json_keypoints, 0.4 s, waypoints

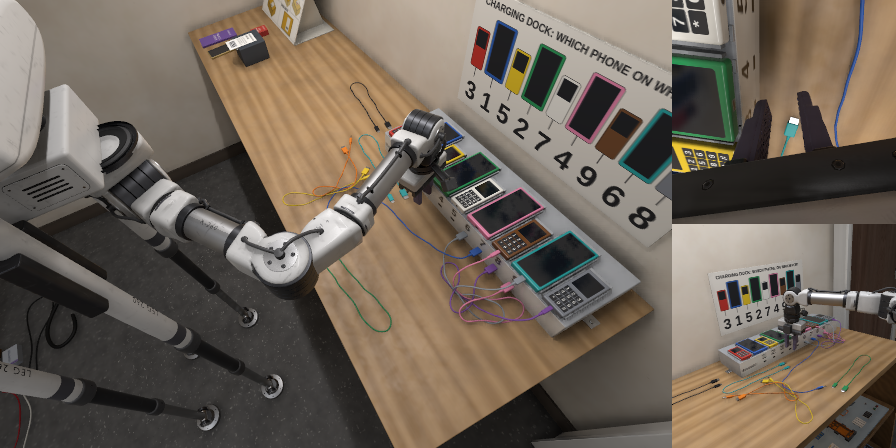R 803 -168 65, 11 3 -99, -94 -31 -12, 27. Base. Camera 458 -583 737, 15 55 -82, 89 -44 -13
{"arm": {"points": [789.2, -171.5, 183.8, 824.9, -160.5, 67.4, 780.7, -174.9, 61.9]}, "base": [0.0, 0.0, 0.000]}

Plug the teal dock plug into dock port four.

{"arm": {"points": [778.1, -98.8, 167.9, 820.0, -104.3, 53.2, 774.2, -97.9, 45.7]}}
